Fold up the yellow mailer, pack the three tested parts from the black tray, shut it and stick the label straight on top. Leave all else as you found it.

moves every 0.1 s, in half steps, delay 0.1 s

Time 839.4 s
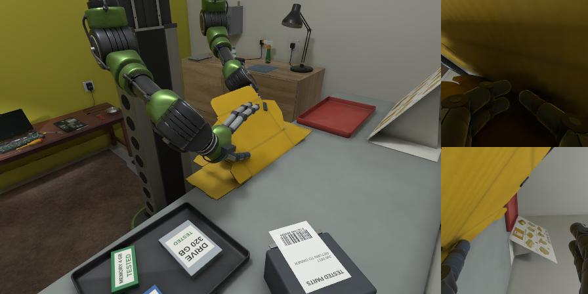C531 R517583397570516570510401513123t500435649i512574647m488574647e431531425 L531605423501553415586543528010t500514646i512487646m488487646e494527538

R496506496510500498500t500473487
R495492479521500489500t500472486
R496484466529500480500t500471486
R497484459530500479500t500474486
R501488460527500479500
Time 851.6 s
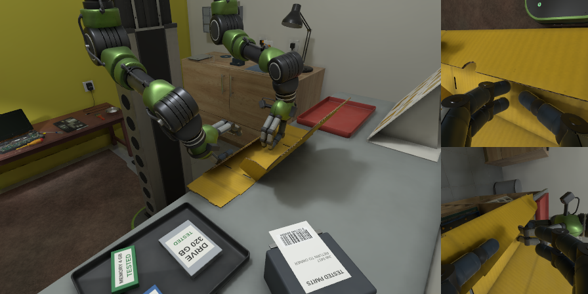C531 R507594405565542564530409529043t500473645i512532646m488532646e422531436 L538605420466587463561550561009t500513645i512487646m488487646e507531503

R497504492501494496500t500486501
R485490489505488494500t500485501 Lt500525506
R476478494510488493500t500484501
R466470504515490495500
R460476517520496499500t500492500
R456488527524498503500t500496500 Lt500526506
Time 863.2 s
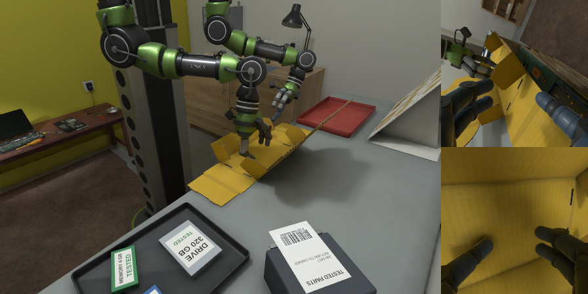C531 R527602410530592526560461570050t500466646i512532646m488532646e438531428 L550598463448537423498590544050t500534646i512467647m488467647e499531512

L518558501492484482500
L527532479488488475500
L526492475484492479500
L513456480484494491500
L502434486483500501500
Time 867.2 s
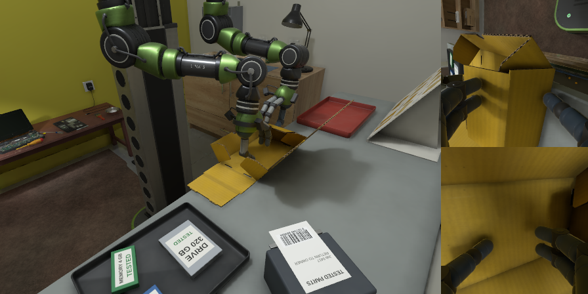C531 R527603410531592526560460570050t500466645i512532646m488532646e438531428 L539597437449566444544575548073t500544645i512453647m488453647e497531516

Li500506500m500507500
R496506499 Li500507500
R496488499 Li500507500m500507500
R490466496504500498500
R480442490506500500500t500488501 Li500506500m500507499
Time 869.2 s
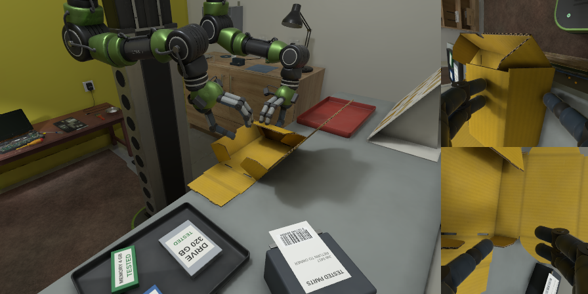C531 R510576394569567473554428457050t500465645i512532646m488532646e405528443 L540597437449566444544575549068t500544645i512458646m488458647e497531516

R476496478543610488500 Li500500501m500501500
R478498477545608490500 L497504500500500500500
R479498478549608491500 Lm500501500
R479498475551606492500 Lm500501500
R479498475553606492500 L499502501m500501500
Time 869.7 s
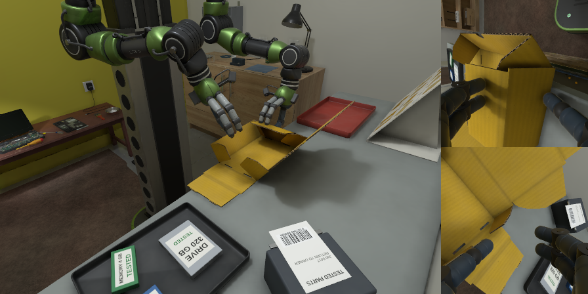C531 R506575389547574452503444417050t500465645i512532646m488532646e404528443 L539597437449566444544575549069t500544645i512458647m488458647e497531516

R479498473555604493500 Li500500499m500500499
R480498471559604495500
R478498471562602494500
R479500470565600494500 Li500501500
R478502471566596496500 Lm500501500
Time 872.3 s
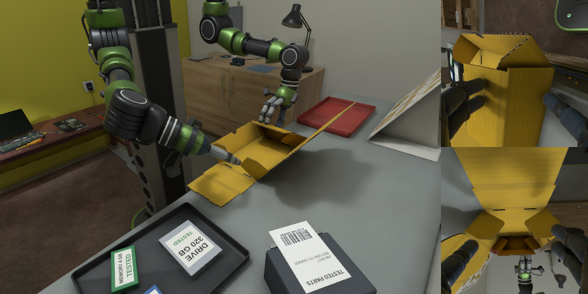C531 R497586379550567555424504565126t500427644i512571645m488571645e424531437 L539597437449566444544575549070t500544645i512457647m488457647e497531516

Rt500479486
hold
Rt500496497
R502506504
R510526512
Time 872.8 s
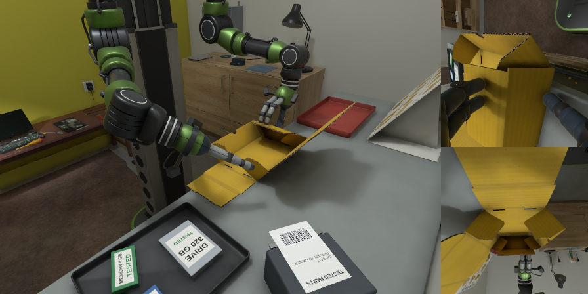C531 R497586379550567555424504565126t500399628i512602629m488602629e424531437 L539597437449566444544575549070t500544645i512457647m488457647e497531516

R522550523501500499500 Li500503499
R532568530
R535576532503500497500
R538574538503500497500 Li500502500
R539568544503500497500
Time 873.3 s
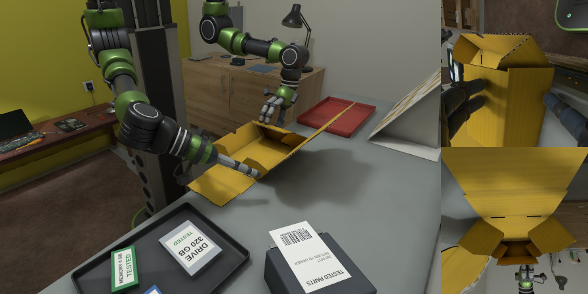C531 R503597383551566556424504564126t500398627i512602629m488602629e425531435 L539597437449566444544575549069t500544645i512458646m488457647e497531516

R539554546
R537538545501500499500 Li500501500
R536526544
R533520541t500505503i500495503m500495503 Li500501501
R523510532t500503502i500498501m500498501
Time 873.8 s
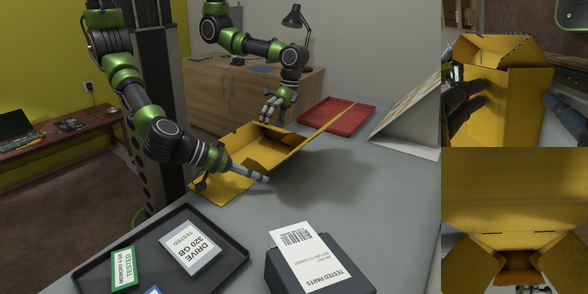C531 R510605391551564557423504564126t500398627i512602629m488602629e425531434 L539597437449566444544575549069t500544645i512458646m488457647e497531516

R512502519501502501500t500507505i500495504m500494504 Lt500502500i500498501m500501500
R506496511t500512509i500491507m500490508 L499500499497500503500m500499499
R503494508t500520512i500486510m500485510 L499498499493498505500t500503500i500495500m500497500
R500494506501502501500t500517510i500488508m500485510 L500496500489498509500t500504500i500495500m500495500
R497496506t500522510i500482508m500476512 L499498501486498512500t500503501i500494500m500494501
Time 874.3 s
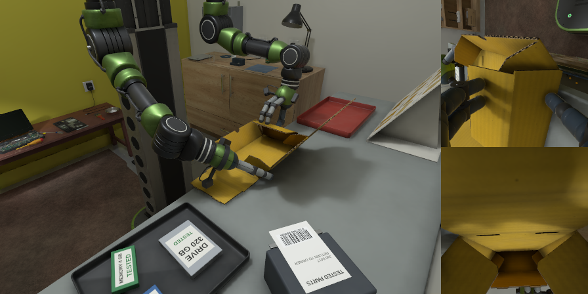C531 R513606395551564557424503565126t500410636i512589638m488597633e424531435 L540596437448564443543577548075t500548645i512455647m488457646e497531516

R496498504503502503500t500523510i500480507m500472513 L499498501484500515500t500504501i500495500m500493500
R494498503502504504500m500473512 L499500501484500515500t500503501i500496500m500494500
R496498502t500523508i500484505m500471512
R496498502t500526509i500480507m500469513 L494504497492500506500
R496498502503504503500t500524509i500480508m500473512 Lt500497500i500501500m500502500
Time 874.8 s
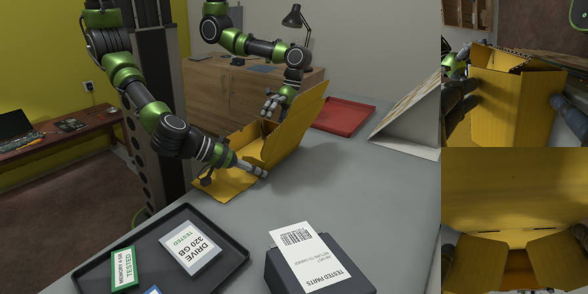C531 R512605394551564557425502566126t500422642i512573645m488585639e423531435 L541595438444555438537583541087t500553645i512449647m488449647e497531515

R497498503t500516507i500485506m500476511 Lt500492500i500505500m500507500
R499500504i500490504 Lt500490500i500507500m500508500
Ri500489503m500482507 Lt500492501i500504500m500505500
Rm500484505 Lt500493501
Rt500510503m500485505 Li500501500m500501500
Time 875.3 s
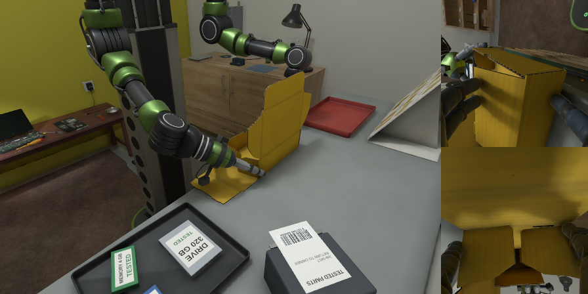C531 R511604394551564557425501566126t500428646i512566649m488577645e423531436 L541595438444555438537583541082t500552645i512452647m488453646e497531515

Rm500486505 Lt500494501
Lt500496501i500499500m500499500
hold
Lt500497501i500498500m500498500
Rt500505502i500495502m500493503 L494506495500502500500t500493501i500502500m500502500
Rt500499500i500499500m500499500 L497508497508504494500
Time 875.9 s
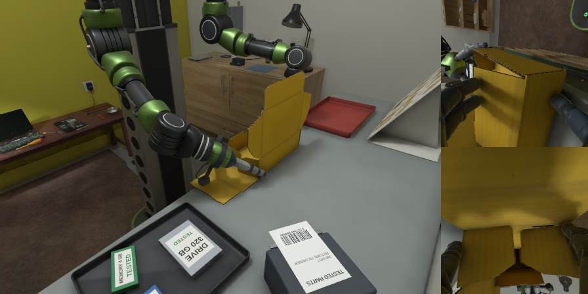C531 R511604394551564557425501566126t500428646i512566649m488577645e423531435 L541595438444555438537583541084t500553645i512451647m488452646e497531515

Rt500501500i500499500m500499500 L497510497515504487500
Rt500501500 L496508496519502482500
Ri500499500m500498501 L494506495520502481500i500503500m500503500
L494502495520500481500
L494504495523500478500t500493500i500506500m500506500
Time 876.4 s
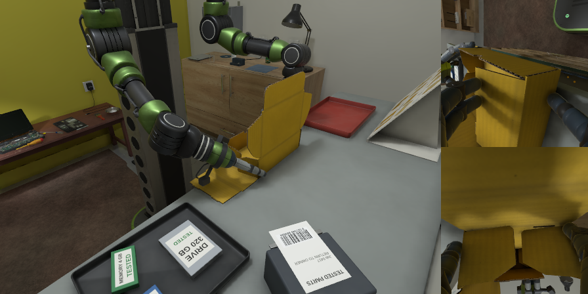C531 R512604394551564557425501566126t500428646i512567649m488579644e423531436 L541596438451569447547573550078t500548645i512453646m488454646e497531516

Ri500498501m500496502 L494506495529500475500
L493510496531500472500t500493499i500505500m500505500
Rt500502501m500495502 L494514495531500472500t500493499i500505500m500505500
Rt500499501i500501501m500498501 L496518496529500472500t500493500i500505500m500505500
Ri500501500 L496518496527500473500t500494500i500505500m500506500
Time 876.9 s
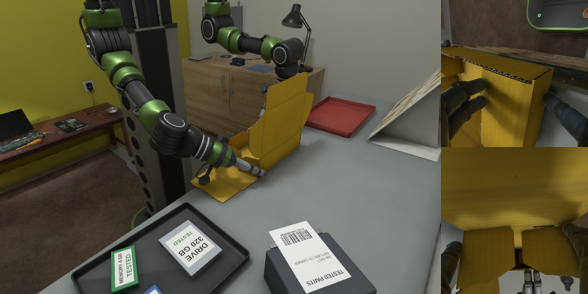C531 R512604394551564557425501566126t500427646i512566649m488579644e423531436 L540598437465586462558551563064t500541645i512460646m488460646e499531516

L497518497526500475500t500494500i500505500m500506500
L497520500522500476500t500494500i500505500m500506500
Rt500501500i500501499 L499520501516500479500t500494500i500505500
Ri500502499 L502520504510500480500t500494500i500505500m500504501
L502518504506500484500t500495500i500505500m500504501
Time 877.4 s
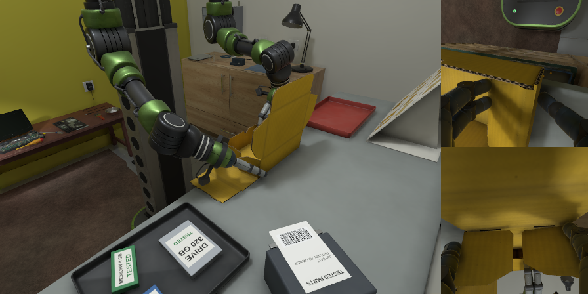C531 R512604394551564557425501567126t500425646i512567649m488580644e423531436 L540602438480595475565532569051t500535645i512466646m488467646e500531515

Rm500497501 L502516507501500487500t500495500m500505500
L502512507500500489500t500495500i500505500m500506500
Rt500502501 L503508508501500487500t500495499
L502504507505500486500t500495499i500505499m500505499
Ri500502500 L503502506509498481500t500495499i500505499m500506499
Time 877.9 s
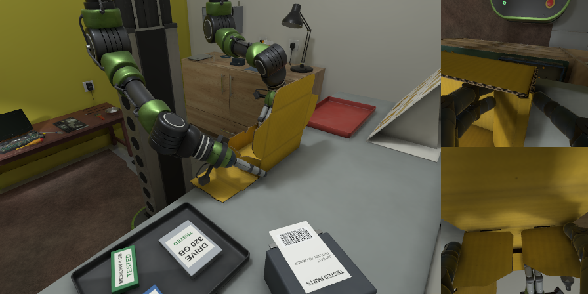C531 R512604394551564557426500567126t500425646i512568649m488579644e423531436 L541603439487596476567526569042t500530645i512470646m488471647e500531516

Rt500502500m500497501 L502500504511498483500t500494499i500506499m500506499
L503500506506498484500t500494499m500506499
Ri500499500 L503500506500500492500t500493499i500506500m500506499
L502500507489502500500t500492499i500506500m500506499
L500500506486502506500t500492498i500507499m500507499
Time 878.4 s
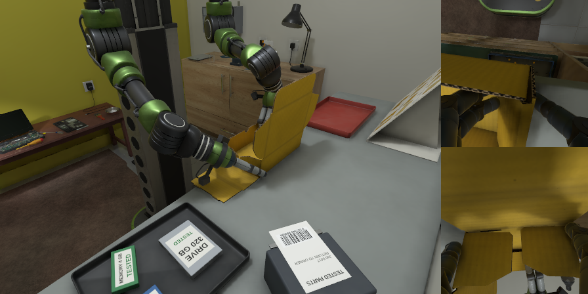C531 R512604394552564557426500567126t500426645i512569649m488579644e423531436 L542603440497598479569517570030t500524644i512476646m488477646e499531518

Ri500499500 Lt500491498i500508499m500508499
L499502501t500490497i500508498m500508498
Lt500490497i500508498m500508498
Rt500502501 Lt500489497i500507498m500507498
Lt500489497i500506499m500507499
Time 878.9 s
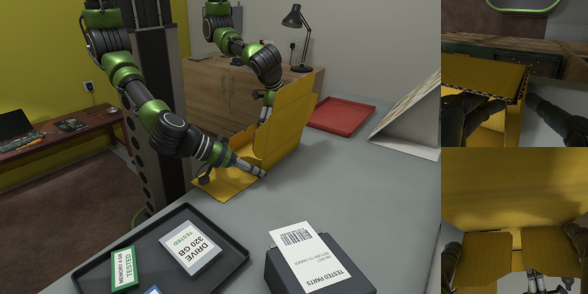C531 R512604394551564557426500567126t500426645i512569648m488579643e423531436 L542603440494597475569522569017t500519643i512484645m488484645e498531520

Ri500498501 Lt500488497i500506499m500506499
Rt500502502m500497502 Lt500488496i500506499m500507498
Lt500486496i500506499m500507498
Lt500485494i500506498m500508497
Ri500497501 Lt500485494i500507498m500508497
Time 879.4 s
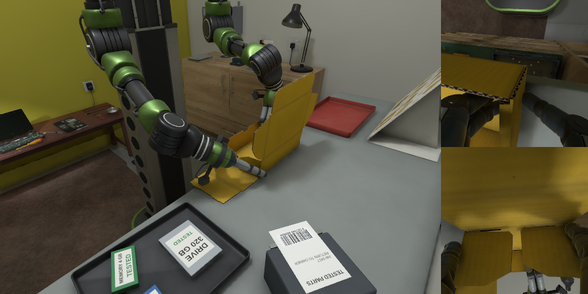C531 R511604394551564557425500567126t500425646i512569649m488580644e423531436 L543603441494597475569522569010t500515643i512488645m488488644e498531520

Rt500503501 Lt500484493m500508497
Rm500496502 Lt500484493i500506498m500507498
Ri500496501m500495502 Lt500483493m500507498
Rt500503501 Lt500482492i500506498m500508497
Lm500509497
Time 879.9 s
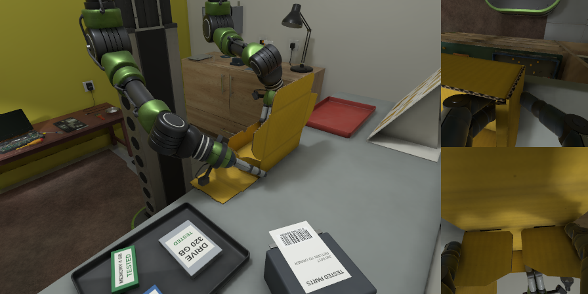C531 R511604394551564557425500566126t500425646i512569648m488580644e423531436 L543603441494597475569522569005t500513643i512491644m488491644e498531520

Lt500481491i500507497m500509496
Rt500504501i500496502m500495502 L497500497497500500500i500508497m500510496
L499500499492502506500t500480490
L500500500485504511500m500511495
L501502501479506516500
Ri500495501 L501502501482506516500
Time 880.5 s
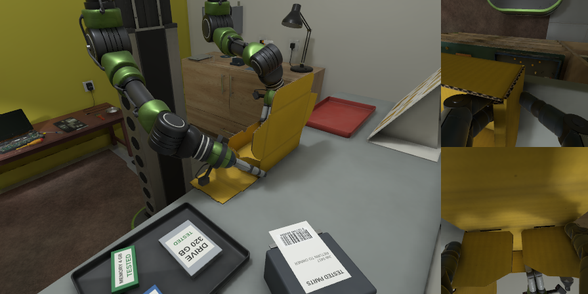C531 R511604394551564557425500566126t500426646i512569649m488580643e423531436 L543603441491595471569527567004t500512642i512491644m488491644e497531521

L500504500496502504500i500509496
Rm500494502 L496504496514498488500t500481491
L493504493527494473500
L493502493530494470500
L496500496514496485500
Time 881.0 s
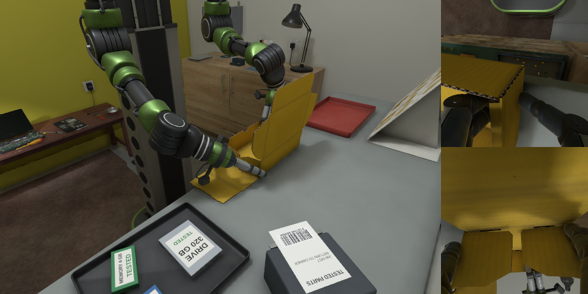C531 R512604394551564557425500566126t500426646i512568649m488579643e423531436 L543604441494597475569522569004t500512642i512491644m488491644e499531519

L499500499496500504500
Ri500495502 L499500501488502510500
Rm500495503 L499500501489502509500
Rt500504502
Rm500495503 L497500497
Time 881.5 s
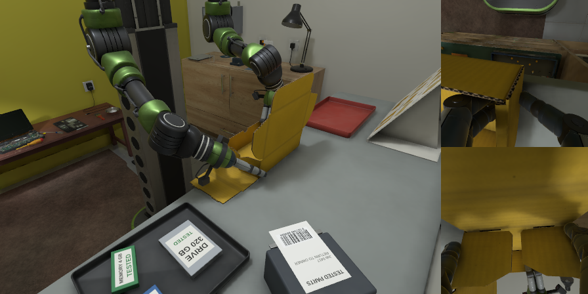C531 R512604394551564557425500566126t500426646i512568649m488579644e423531436 L543604441495597475569522569004t500512643i512491644m488491644e498531520

hold
Rm500495502
Rt500495497i500506497m500502498 Lt500483492i500506497m500509496
Rt500493495i500510494m500504497 Lt500485493i500505498m500508497
Rt500492494i500513492m500504496 Lt500486494i500504498m500507497
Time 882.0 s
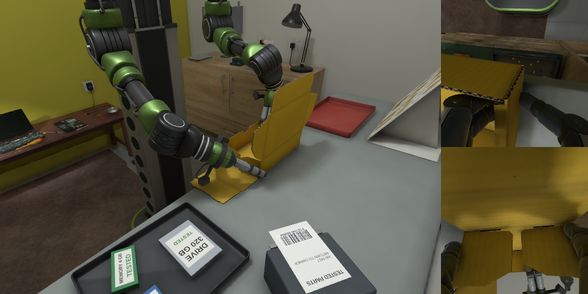C531 R512604394551564557425500566126t500424645i512570648m488581643e423531436 L543604441494596474569522569004t500512643i512491644m488491644e498531520

Rt500494496i500513492m500503497 L499502499t500488495i500504499m500507497
Rt500497499i500512494 Lt500489495i500504499m500507497
Ri500505498m500501500 Lt500489496i500506499m500509497
Ri500500501m500498502 Lt500490496m500509497
Ri500497502
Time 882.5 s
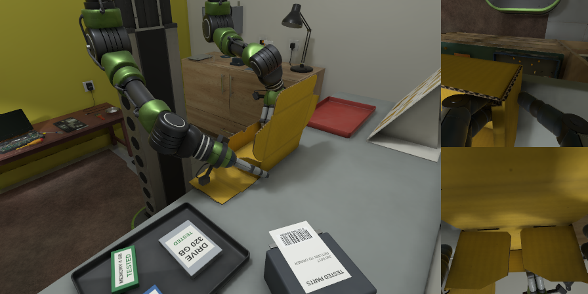C531 R512604394551564557426500567126t500417641i512585640m488585639e423531436 L543604440494596474569523568005t500511643i512489645m488489645e498531520

hold
hold
R487490493499502501500
R469472480497504503500
R446448456497506503500
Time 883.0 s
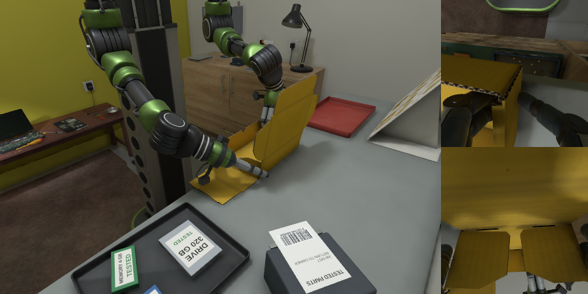C531 R511603394552564557426500567126t500417641i512583641m488583641e422531437 L543604440494596474569523568005t500511643i512489646m488489645e498531520

R423428427496504504500
R420420419479488505500t500505503i500496503m500496503
R432422429448460509500
R451426450421434512500t500512504i500488505m500488505
R463428466404418513500t500502501i500497501m500498501
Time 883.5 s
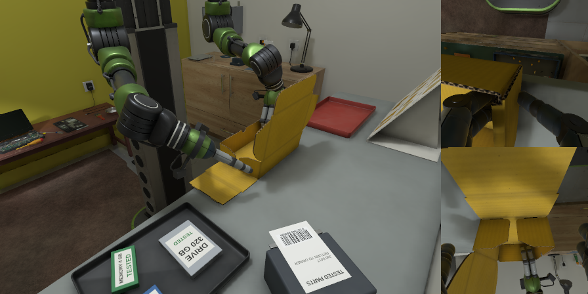C531 R498591382547572551423505564126t500420643i512580643m488580643e423531440 L543604440494596474569523568005t500511643i512489646m488489645e498531520

R474426481401410510500t500507503i500493503m500493503
R483424501401408507500t500507501i500496501m500496501
R495426523403406506500t500514501i500488501m500487501
R509432541404404501500i500487500m500487500
R519444556405404500500t500510499i500488500m500488500
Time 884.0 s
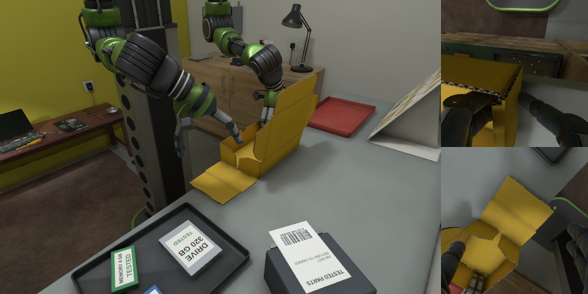C531 R492576377520597511402520498119t500433646i512569647m488569647e418530444 L543604440494596474569523568005t500511643i512489646m488489645e498531520

R530458565408402497500t500510500i500488500m500488500
R537474569409400495500t500511500i500488500m500488500
R541488570413398494500t500512500i500488500m500488500
R544498570415396492500t500511500i500488500m500488500
R544504570416394491500t500511500i500488500m500488500
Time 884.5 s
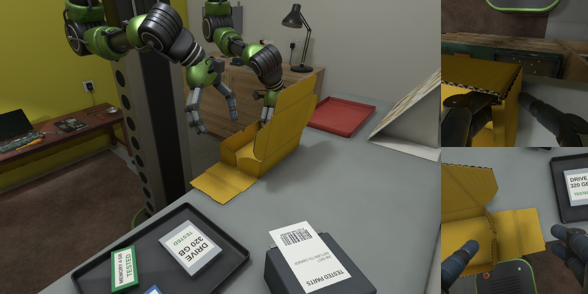C531 R499567388530588463430494429083t500450646i512550647m488550647e402526450 L543604440494596474569523568005t500511643i512489646m488489645e498531520

R545508569417392489500t500511500i500488500m500488500
R545510566420392489500t500512500i500488500m500488500
R547512565422390488500t500512500i500488500m500488500
R548512563424390488500t500512500i500488500m500488500
R551514560424388488500t500505499i500496499m500496499 Lt500490496i500507497
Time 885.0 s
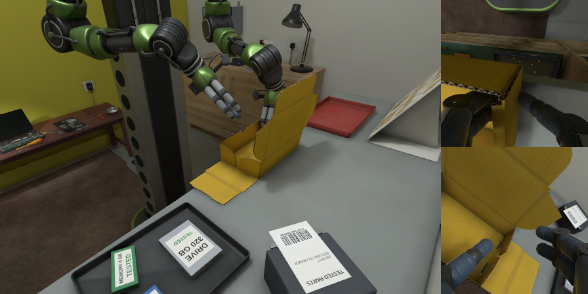C531 R510568403571556458497442418045t500469646i512530647m488530647e391523446 L543604440494596474569523568005t500511643i512489646m488489645e498531520

R552516556427386488500t500503500i500497500m500497500
R557520550429384489500t500504499i500497500m500497500
R560524544432382489500t500510498i500493499m500493499
R565526538432382489500t500502500i500499500m500499500
R568528535434382489500i500500501m500500501
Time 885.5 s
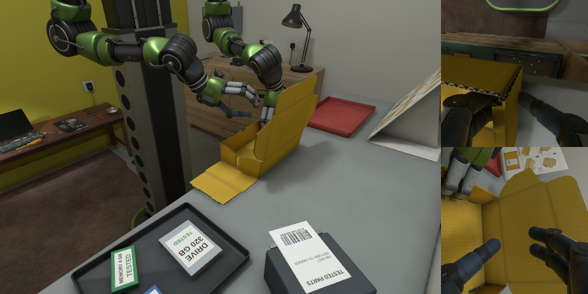C531 R523571414592538503538411474027t500478644i512523646m488523646e402527442 L543604440494596474569523568005t500511643i512489645m488489645e498531520

R571530532434380489500t500496501i500501501m500501501
R572530531436380490500
R578530536447400492500
R590524547466436496500
R599522561
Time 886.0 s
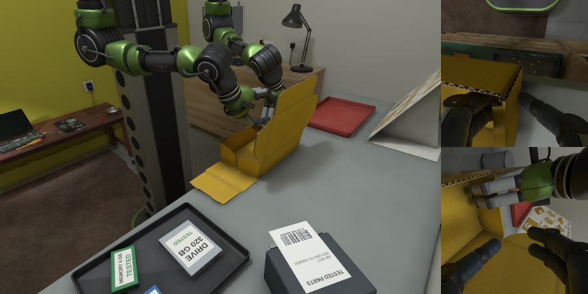C531 R536576420574544551527411537031t500475645i512524647m488524647e421531433 L543604440494596474569523568005t500511643i512489645m488489645e498531520

R604522571
R586520563
R554512542
hold
hold
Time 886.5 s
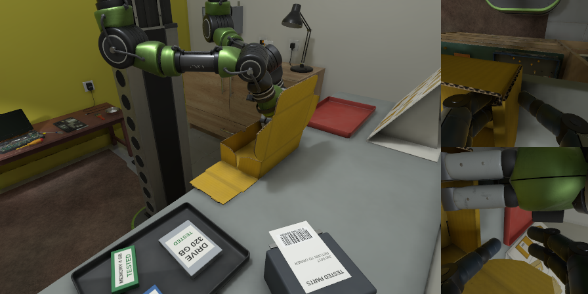C531 R555581432567548557521414547031t500475645i512524647m488524647e438531428 L543604441494596474569523568005t500511643i512489645m488489645e498531520

hold
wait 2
R499502501
R497500503 L499502499
hold
R497500503
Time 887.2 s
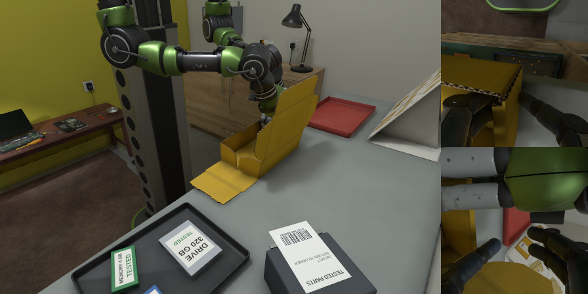C531 R555581433567547557521414547031t500475645i512524647m488524647e438531428 L543604440494596474569523568005t500511643i512489645m488490645e498531520

hold
hold
R500510500500498500500
R500520500
R500532500
R499538499500498500500
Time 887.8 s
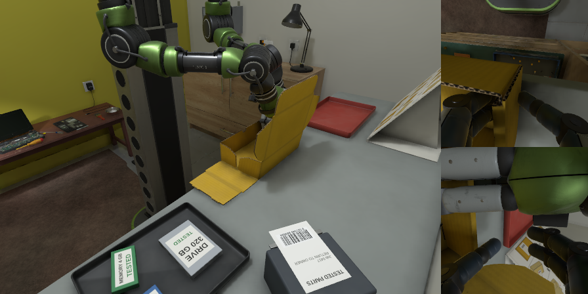C531 R556583433567547557521414547031t500475645i512524647m488524647e438531428 L543604440494596474569523568005t500511643i512489645m488490645e498531520

R494544497
R493546496
R491550495
R491554495t500491503
R491546498t500484505
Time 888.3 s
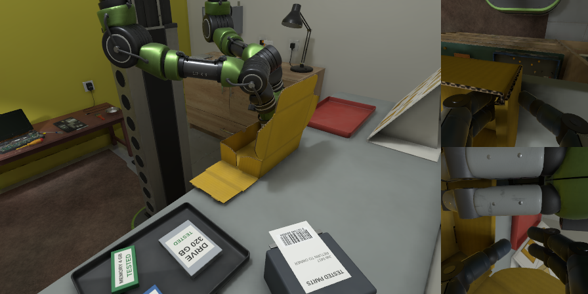C531 R555589432567547558520414547017t500490640i512524647m488524647e439530428 L543604440494596474569523568005t500512643i512489645m488490645e498531520

Rt500477507
R494528503t500471510
Rt500466510
Rt500462510
Rt500456510
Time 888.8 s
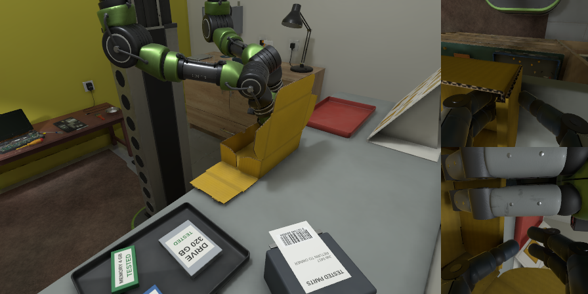C531 R555591431567547557520414547011t500496638i512524647m488524647e440530428 L543604440494596474569523568005t500512643i512489645m488490645e498531519

Rt500456509
Rt500452508
Rt500450507
Rt500449507
hold
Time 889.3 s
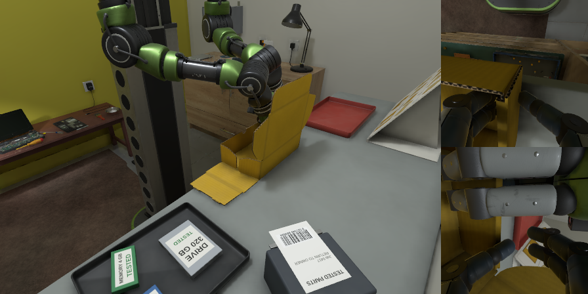C531 R555590431567547557520414547015t500491640i512524647m488524647e440530428 L542604440495596474569523568005t500512643i512489645m488490645e498531519

Rt500451506
hold
Lt500489496i500507497m500510496
R496530502 Lt500486494i500510496m500512494
R496506502 Lt500481490i500514494m500516492
R496480502 Lt500480489i500515493m500517491
R499458501 Li500516493m500518491
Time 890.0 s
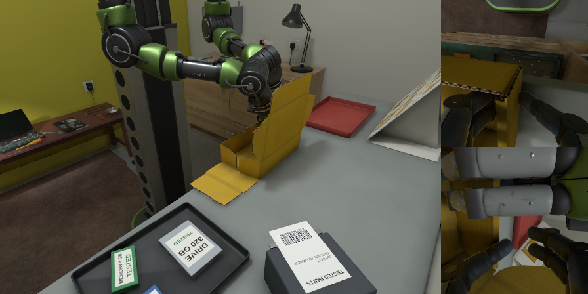C531 R555589432567547557520414548019t500488642i512524647m488524647e439530428 L542604440495596474569523568004t500511644i512489646m488490645e498531519

R497450500
R492464503 L497498506
R485480505t500482499 L491500510m500520490
R482494508t500493500 L485502516
R475496504t500488497i500501499m500501499 L485502516t500487494i500510496m500516493
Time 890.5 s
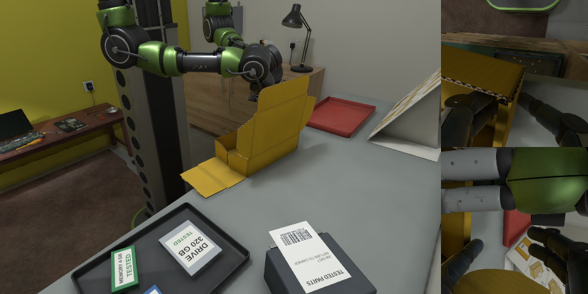C531 R554581433566547558521414546055t500451647i512524647m488524647e437531428 L542604440494596474570523568003t500510643i512491645m488488646e498531521

R450488481500500503500t500504499i500494498m500494498 Lt500496498i500503499m500505498
R422480455503500506500t500512498i500494497m500494497 L495496509t500501500i500499500m500499500
R399476435505500507500t500524498i500489496m500489496 L497466503t500502500i500497500m500497500
R392476428507500507500t500520497i500495498m500495498 L497434500t500502500i500497500m500496500
R388482427507500507500t500506500i500515503m500515503 L497410500t500504500i500495500m500494500
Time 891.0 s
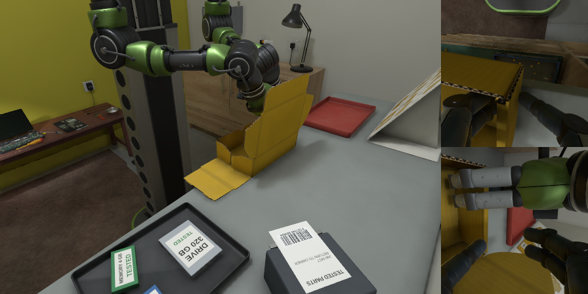C531 R544578428566548558523414545039t500461646i512517644m488517644e429531430 L541602442494596474569523568008t500513643i512488646m488487646e497531522

R388486427509500505500t500497501 L495406493t500506500i500493500
R388492424509500505500t500495501i500515502m500515502 L484426464499500507500t500511501i500489500m500491500
R390498421510500507500i500507500m500507500 L473452429498500514500t500507502i500493501m500495501
R392504417512502505500i500503500m500503500 L465484405495500520500t500509502i500491501m500492501
R396510413513504507500 L460510401494500521500t500506501m500494500
